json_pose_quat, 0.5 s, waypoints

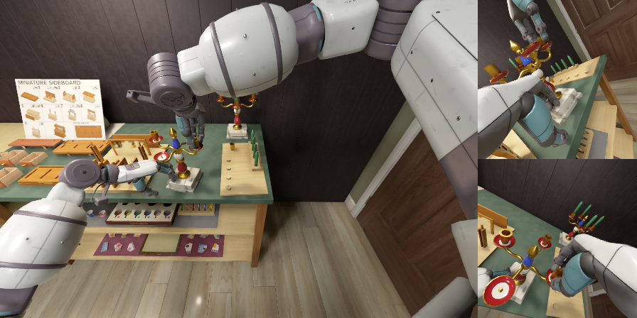R 739 -105 226, 0 2 -100, 83 -56 -1, 14, tips 21 41 153, 34 76 154, 9 75 154. L 769 41 43, 13 -34 -93, -30 88 -36, 61, tips 22 -17 153, 30 -99 155, 5 -99 155. Base. Head -24 40. Camera 217 -35 561, 71 -32 -63, -41 -91 0
{"right": {"position": [0.739, -0.105, 0.226], "rotation": [0.009, -0.882, -0.471, -0.006], "gripper": 0.014, "thumb": [0.021, 0.041, 0.153], "index": [0.034, 0.076, 0.154], "middle": [0.009, 0.075, 0.154]}, "left": {"position": [0.769, 0.041, 0.043], "rotation": [0.037, -0.160, 0.970, -0.180], "gripper": 0.061, "thumb": [0.022, -0.017, 0.153], "index": [0.030, -0.099, 0.155], "middle": [0.005, -0.099, 0.155]}, "base": [0.000, 0.000, 0.000], "head": [-0.422, 0.690]}

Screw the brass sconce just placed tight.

{"right": {"position": [0.741, -0.104, 0.225], "rotation": [0.002, -0.981, -0.192, 0.003], "gripper": 0.000, "thumb": [0.024, 0.056, 0.149], "index": [0.033, 0.069, 0.152], "middle": [0.008, 0.067, 0.150]}, "left": {"position": [0.769, 0.041, 0.026], "rotation": [0.025, -0.160, 0.974, -0.161], "gripper": 0.058, "middle": [0.006, -0.093, 0.156]}}
